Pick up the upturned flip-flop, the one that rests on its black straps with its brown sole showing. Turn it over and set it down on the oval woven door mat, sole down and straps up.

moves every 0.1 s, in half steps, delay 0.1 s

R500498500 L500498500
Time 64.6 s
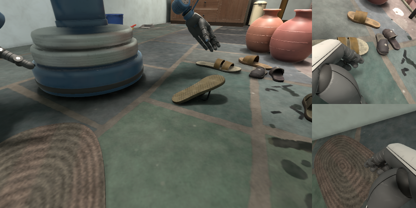C531 R389544358577556469446531422136t521485675i530648677m506649678r482650673l460647646e280457464 L581544492537566435438466429137t521515675i530352677m506351678r482350673l460353646e556409573

E495490
E485465
R499500502 E472435
E463415
E464417
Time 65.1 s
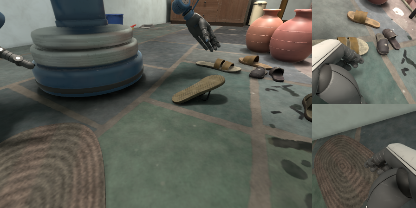C531 R389544358577556469446531422136t521485675i530648677m506649678r482650673l460647646e280457464 L581544492537566435438466429137t521515675i530352677m506351678r482350673l460353646e556410573

E474441
hold
hold
hold
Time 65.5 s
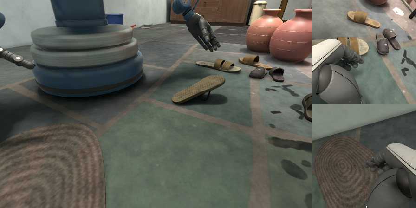C531 R389544358577556469446531422136t521485675i530648677m506649678r482650673l460647646e280457464 L581544492537566435438466429137t521515675i530352677m506351678r482350673l460353646e556410573

hold
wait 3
R498508499e500510500 L498506499e500510500
R500522500e500524500 L498520499e500522500
R500532500e500532500 L499528502e500532500
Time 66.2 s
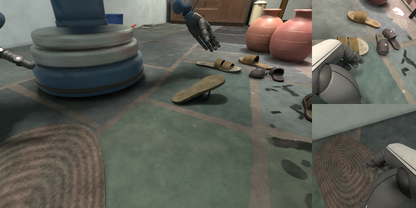C531 R389544358577556469446531422136t521484675i530648677m506649678r482650673l460647646e280458464 L581545492537566435438466429137t521515675i530352677m506351678r482350673l460353646e556410573

R500524500e500526500 L500522500e500526500
Re500512500 L500508500
hold
hold
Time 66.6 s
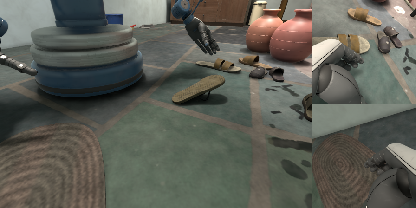C531 R389549358577556469446531422136t521484675i530648677m506649678r482650673l460647646e280463464 L581549492537566435438466429137t521515675i530352677m506351678r482350673l460353646e556415573

hold
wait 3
Li501500500m501500500r500518502l500505503
Li503500500m502500500r500555491l503538510
Lm503500500r502587454l509579491
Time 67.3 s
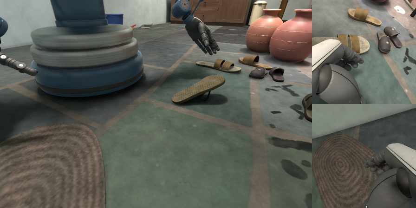C531 R389549358577556469446531422136t521484675i530648677m506649678r482650673l460647646e280463464 L581549492537566435438466429137t521515675i530352677m506351678r482354673l460354646e556415573

Li503499500r504572429l510585450
Lr502533437l505550434
Lr501507469l501512451
Lr501501492l500499480
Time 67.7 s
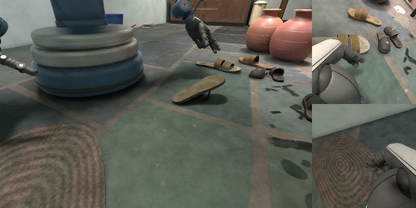C531 R389549358577556469446531422136t521484675i530648677m506649678r482650673l460647646e280463464 L581549492537566435438466429137t521516675i534351677m509351678r485443607l470447606e556415573

Lt500499500i500501500m500501500r501501493l501500493
R482498499500506500500e507504527 L493498484497498505500t500496501i500504501m500504500l501500496
R457498493500512500500e513506552 L485498459491494511500t500493501i500507500m500508500
R433500491500518500500e517504570 L475496432486492520500t500491501i500506499m500510500
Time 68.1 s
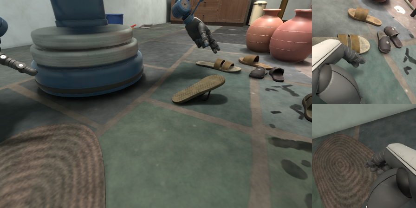C531 R388549358576556468445531423136t521484675i530648677m506649678r482650673l460647646e280463465 L581549492537566435439465429137t521514676i533357679m509352678r486443595l470445585e556415573

R419500487498524499500e525504580 L467498418485490526500t500490501i500506499m500511500
R410500486498526499500e525502575 L464502407484488528500t500490500i500507499m500511500
R408500487498528499500e520500561 L463508401483488529500t500489500i500509500m500511500
R417500488500526500500e518500548 L463520406481488528500t500489500i500510500m500511500
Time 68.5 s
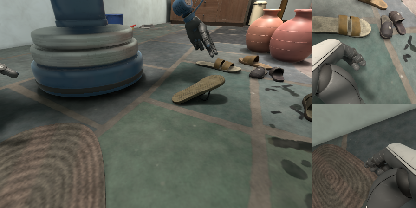C531 R373549355571556457434532431136t521484675i530648677m506649678r482650673l460647646e283463479 L575550476532565431451449429116t522502677i533365678m509365678r486443594l470444585e555420570

R427500489500522500500e534506553 L469528414481490528500t500489500i500510500m500511500
R442498489500518500500e539510549 L474542431484490528500t500489500i500511500m500511500
R451500492500516500500e528508535 L483546446487492522500t500490500i500511500m500511500
R470500496e515506518 L488548465491494515500t500490500i500511500m500511500
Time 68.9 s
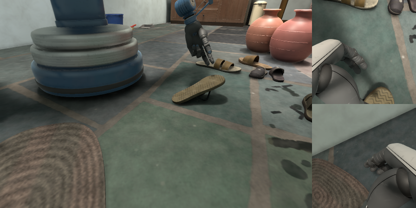C531 R358549352564556448425532442136t521484675i530648677m506649678r482650673l460647646e288463488 L568556458526561425468432434089t521489677i533378678m509379678r486443594l470444585e552430565

R485500498497506501500e508504510 L494542475494498510500t500490500i500511500m500511500
Re507502504 L495528488t500491500i500511500m500511500
Lt500491500i500511500m500511500
Lt500491500i500505500m500505500
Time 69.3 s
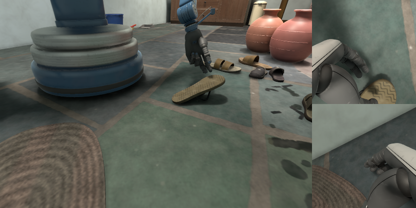C531 R353549351562555444422531445136t521484675i530649677m506649678r482650673l460647646e289464490 L566564452523559423476427437063t521477677i533392678m509393678r486443594l470444585e548438562

Lt500497500i500505500m500504500
Lt500497500
Li500501500
L500498500t500493499i500503499m500504499r500499498l500500498
L502496501t500498500i501500500m501500500r500499500l501500500
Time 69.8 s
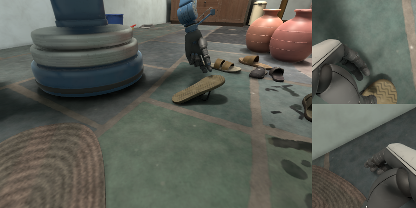C531 R353549351562555444422531445136t521484675i530649677m506649678r482650673l460647646e290464490 L566565452523560423476427436048t521469677i533400678m508401678r486443594l470444585e548438562

Lt500499500l500500501
Li500499500r500500501l500500501
Lm500499500
hold
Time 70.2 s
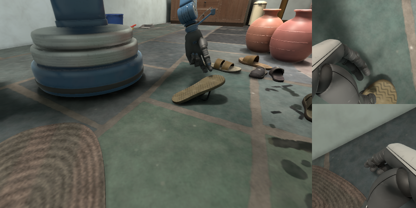C531 R354549351562555444422531445136t521484675i530649677m506649678r482650673l460647646e290464490 L566564452523560423476427436045t521467677i534401678m509401678r486443594l470444585e548438562

hold
L499510495
L499526486
L499540478502498501500
L501542475
L502538469503498499500
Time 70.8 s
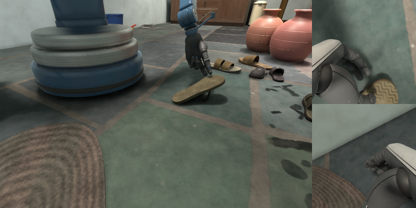C531 R353549351562555444422531445136t521484675i530649677m506649678r482650673l460647646e290464490 L566569450523560423476427436045t521467677i534401678m509400678r486443594l470444585e546442559

L505530461e493534456
L508516456e510518452
L512504460
L509496468
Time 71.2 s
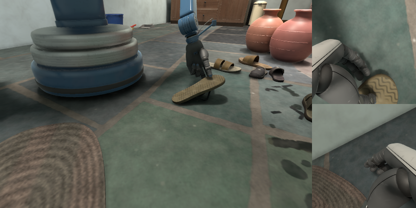C531 R353549351561555444422531445136t521484675i530649677m506649678r482650673l460647646e290464490 L567576442524560424476427435045t521467677i534401678m509400678r486443594l470444585e545449551

L507496476t500498500m500501500
Lt500495500i500503500m500505500
Lt500495500
L498498503t500495500i500503500m500505500
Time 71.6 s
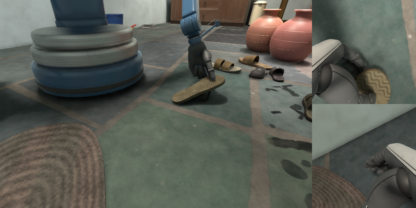C531 R353549351562555444422531445136t521484675i530649677m506649678r482650673l460647646e290464490 L569576437524561424477428435043t522465677i534401678m509402678r486443594l470444585e546450547

Lt500496500i500503500m500505500
L498496503t500496500i500503500m500505500
Lt500496500i500503500m500505500
L502496501t500496500i500503500m500505500
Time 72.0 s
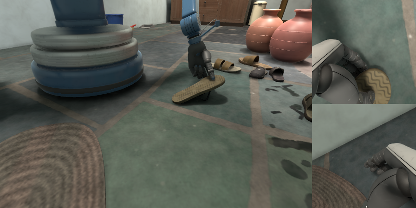C531 R353549351562555444422531445136t521484675i530649677m506649678r482650673l460647646e290464490 L569576438524561424477428435031t522459677i534405678m509409678r486443594l470444585e546450547

L502494497t500496500i500503500m500505500
L504490489t499500500i500503501m500501500
L506488482t500501500i500503501
L508492486i500504500
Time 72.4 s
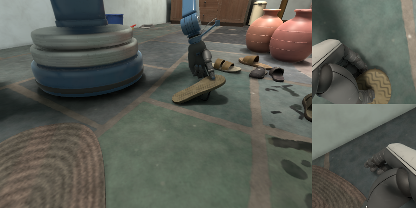C531 R353549351562555444422531445136t521484675i530649677m506649678r482650673l460647646e290464490 L569575437524561424476428435025t522457677i534409678m509413678r486443594l470444585e546449547

L504500498i500506500m500499500
Li500506500
L499498502i500506500
L500494500t500493499i500502499m500503499
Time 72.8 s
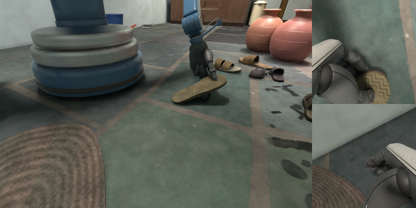C531 R354549351562555444422531445136t521484675i530649677m506649678r482650673l460647646e290464490 L570575435524561424477428435024t522458677i534414679m509412678r486443594l470444585e547450546

L498494499t501483495i499506497m499507497r500500497l501500497
L493490496499498502500t502474492i498509496m499511496r500500496
L485486491500496504500t502475492i498513496m499510496r500500496l501499496
L473480486499496506500i498513496r500500496l501499496
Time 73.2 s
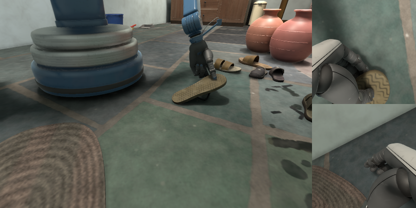C531 R353549351562555444422531445136t521484675i530649677m506649678r482650673l460647646e290464490 L570574435524561424477427435017t522454676i534415678m509416676r486443591l470444582e547449546

L464478479498494511500r500500496
L453474474495492516500t503476492i498512496m500509497r499500496l501499497
L448472469494488522500t504476492r499499496l500499497e499502497
L447472468494486526500t505476492i498509497r500499496l500499497e499502497
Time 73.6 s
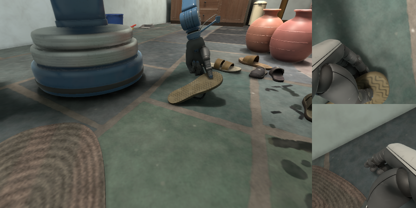C531 R353549351562555444422531445136t521484675i530649677m506649678r482650673l460647646e290464490 L563570432523561424486425435014t519453676i534419677m509417676r486443587l470443578e547449545

L446474466493484531500t506475492m499510496r500499496l500499497e501502494
L444474465492484533500e503500490
L440476464493484535500r499499497l500499497e503502490
L441478465492484537500e502502489
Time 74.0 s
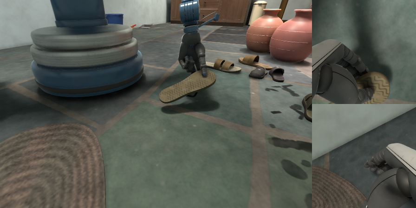C531 R353549351562555444422531445136t521484675i530649677m506649678r482650673l460647646e290464490 L551566425519562424508422438012t520452676i533420677m509417676r486442582l470442574e547450544

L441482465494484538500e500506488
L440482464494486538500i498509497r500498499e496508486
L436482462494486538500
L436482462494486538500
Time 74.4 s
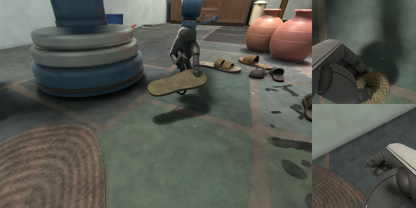C531 R353549351562555444422531445136t521484675i530649677m506649678r482650673l460647646e290464490 L539562418512563424534425443012t520451676i533420677m509418676r486441580l469441573e547451542

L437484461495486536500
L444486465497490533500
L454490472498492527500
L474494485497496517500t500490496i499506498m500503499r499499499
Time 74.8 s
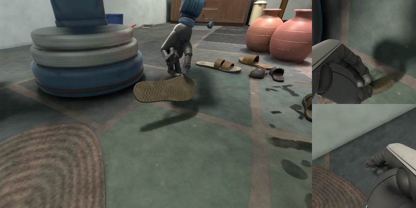C531 R353549351562555444422531445136t521484675i530649677m506649678r482650673l460647646e290464490 L526560411505564423557435450000t523438672i532424675m508424674r486440580l469441572e545454539

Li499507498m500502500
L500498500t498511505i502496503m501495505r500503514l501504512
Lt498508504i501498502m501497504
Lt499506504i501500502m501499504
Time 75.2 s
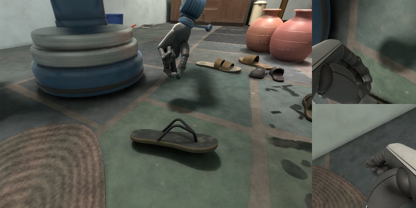C531 R353549351562555444422531445136t521484675i530649677m506649678r482650673l460647646e290464490 L523559409502563422562439452000t523439673i533423676m508425674r486441582l469442574e544455538

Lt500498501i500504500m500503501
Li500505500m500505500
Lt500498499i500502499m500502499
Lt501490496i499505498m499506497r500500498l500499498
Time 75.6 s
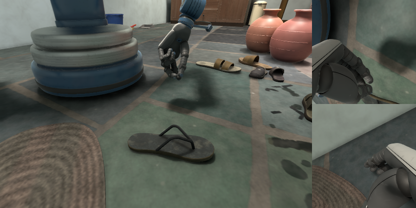C531 R353549351562555444422531445136t521484675i530649677m506649678r482650673l460647646e290464490 L523559409501563422562439452000t521443676i534425678m509425678r486443594l470445584e544455538

Lt501485495i498506497m499507496r500500497l501500497
Lt501495499i500495502m499505497
Lt500519505i502473506m498516477l501500499
Lt497549505i497451505m499518452r500500501l500500501
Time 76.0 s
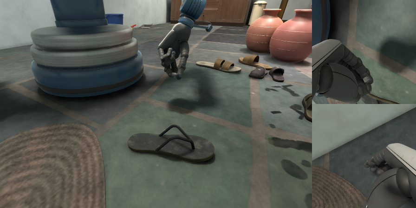C531 R353549351562555444422531445136t521484675i530649677m506649678r482650673l460647646e290464490 L523559409501563422562439452000t522440675i533424678m508428676r486443591l470445582e544455538

Lt498561502i493439499m499509439r500500502l500500502
Lt501548498i489455495m501496454r500500503l500500502
Lt503530495i491472493m502493477l500500502
Lt501518496i494489496
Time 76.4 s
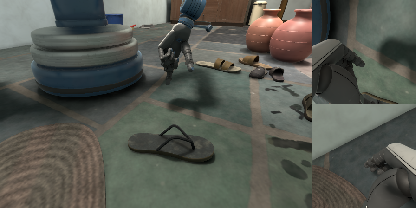C531 R353549351562555444422531445136t521484675i530649677m506649678r482650673l460647646e290464490 L523559409501563422562439452081t521501679i525359679m507440610r486443593l470445584e544455538

Lm501499497
hold
Li500497499m500500499
hold
Le514488492
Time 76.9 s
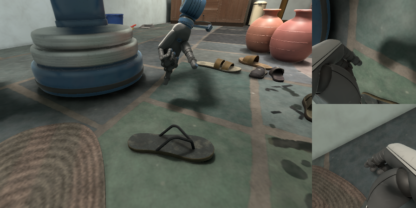C531 R353549351562555444422531445136t521484675i530649677m506649678r482650673l460647646e290464490 L523559409501563422562439452098t521515675i521354677m509438605r486443594l470445584e544455538

Le531476483
Le541466478
L499498502e542466476
Le540466475
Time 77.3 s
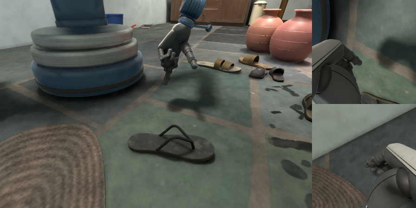C531 R353549351562555444422531445136t521484675i530649677m506649678r482650673l460647646e290464490 L523559409502563422562438452099t521515675i522353677m509438605r486443594l470445584e549451536

Le536468475
Le534468474
Le532468473
L500498500e531470472
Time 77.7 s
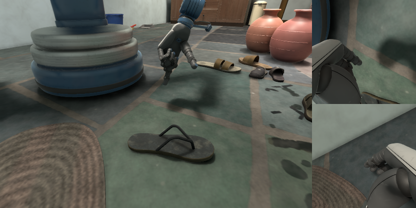C531 R353549351562555444422531445136t521484675i530649677m506649678r482650673l460647646e290464490 L523559409502563422562438452099t521515675i522353677m509438605r486443594l470445584e556445531

Le528470472
Le526472471
Le526470471
Le525472470
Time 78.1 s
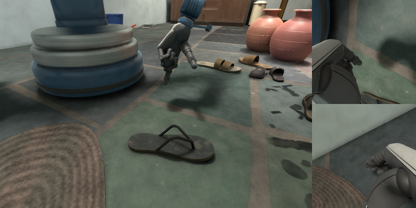C531 R353549351562555444422531445136t521484675i530649677m506649678r482650673l460647646e290464490 L523559409502563422562438452099t521515675i522353677m509438605r486443594l470445584e562439526

Le522472471
Le519474472
Le518474469
Le518474469
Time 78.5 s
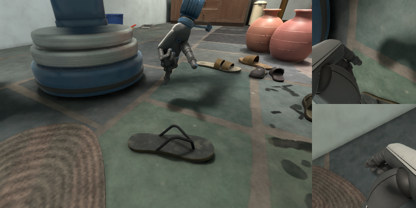C531 R353549351562555444422531445136t521484675i530649677m506649678r482650673l460647646e290464490 L523559409502563422562438452099t521515675i522353677m509438605r486443594l470445584e566433520

Le518474469
Le516476470
Le514476469
Le514476469
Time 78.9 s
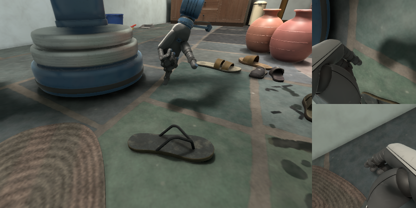C531 R353549351562555444422531445136t521484675i530649677m506649678r482650673l460647646e290464490 L523559409502563422562438452099t521515675i522353677m509438605r486443594l470445584e570428514

Le513476466
Le513476466
L498496499e511476465
Le510476464
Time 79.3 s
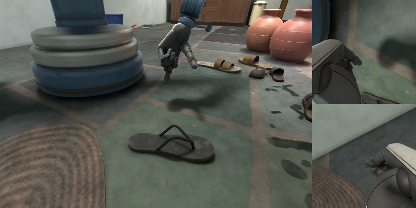C531 R353549351562555444422531445136t521484675i530649677m506649678r482650673l460647646e290464490 L523559409502563422563438452099t521515675i522353677m509438605r486443594l470445584e572423508

Le510476464
L500498500e508476463
Le507478465
Le507476465
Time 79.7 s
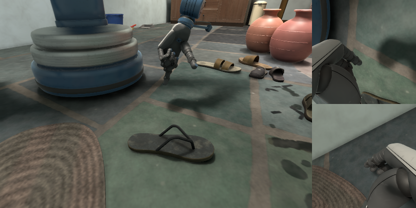C531 R353549351562555444422531445136t521484675i530649677m506649678r482650673l460647646e290464490 L523559409502563422563438452099t521515675i522353677m509438605r486443594l470445584e574419502

Le506478462
Le505478461
Le503480464
Le503480464
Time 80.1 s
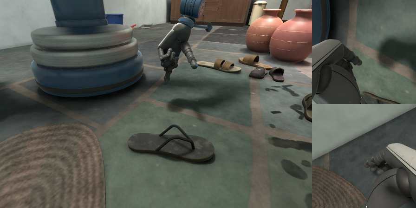C531 R353549351562555444422531445136t521484675i530649677m506649678r482650673l460647646e290464490 L523559409502563422563439452099t521515675i522353677m509438605r486443594l470445584e576414495

Le502482466
Le501482468
Le499484469
Le498488471
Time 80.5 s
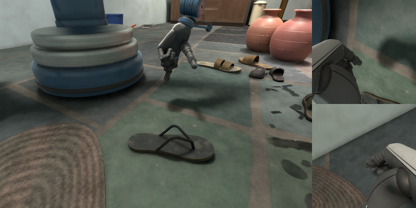C531 R353549351562555444422531445136t521484675i530649677m506649678r482650673l460647646e290464491 L523559409502563422563439452099t521515675i522353677m509438605r486443594l470445584e576411489

hold
Le498488476
hold
Le498488476
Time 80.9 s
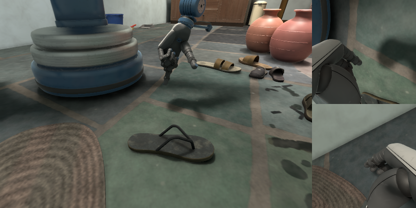C531 R353549351562555444422531445136t521484675i530649677m506649678r482650673l460647646e290464490 L523559409502563422563439452099t521515675i522353677m509438605r486443594l470445584e576409485

hold
Le498494480
Lt500499501i500502501
L494500490498492503500t500496501i500506501
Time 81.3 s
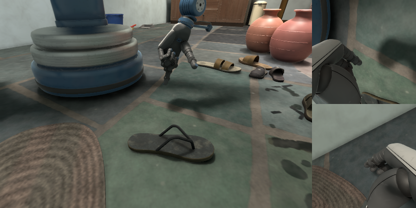C531 R353549351562555444422531445136t521484675i530649677m506649678r482650673l460647646e290464491 L523559409502563422563439452099t521515675i522353677m509438605r486443594l470445584e576407482

L492504479499482506500t500492501i500509501
L487506467497474510500t500490501i500510501
L486506461496470511500t500489500i500510500
L487508460495466513500t500490500i500510500
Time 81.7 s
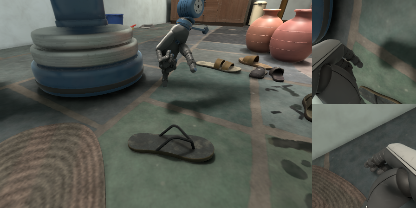C531 R353549351562555444422531445136t521484675i530649677m506649678r482650673l460647646e290464491 L521560404509562422571441461084t522506677i522364678m509438605r486443594l470445584e575412485

L486508457494462515500t500489500i500510500
L485508459494460515500t500489500i500510500
L485506459494462515500t500489500i500504500
L487506460494462515500t500496500i500504500
